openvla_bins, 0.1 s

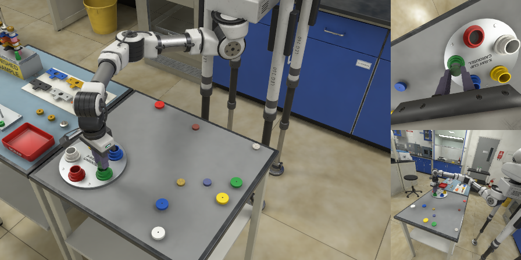R -282 96 1212, 0 73 68, -74 -46 49, 24. Base. Camera 972, 0 -73 -69

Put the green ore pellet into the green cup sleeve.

128 128 128 128 128 128 51 128 128 128
